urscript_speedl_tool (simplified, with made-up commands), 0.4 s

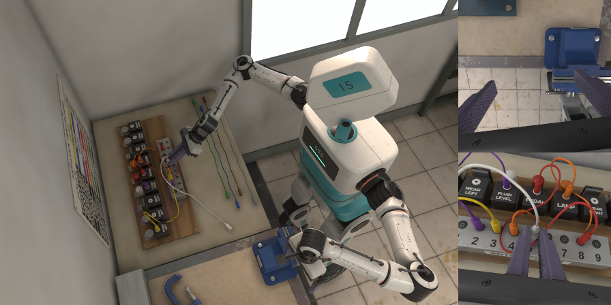R -288 1490 904, -68 70 -22, -32 -1 95, 13. L 197 1296 369, 0 100 0, -45 0 89, 128. Base. Camera 1576, -2 85 53, 100 2 0

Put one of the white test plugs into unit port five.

right: speedl(in_tool([0.015, -0.005, 0.012, 0.00, 0.00, 0.00]), a=5)
right: rq_move(255)
left: speedl(in_tool([0.000, 0.000, 0.000, 0.00, 0.00, 0.00]), a=5)
left: rq_move(0)
set_base([0.000, 0.000, 0.000])
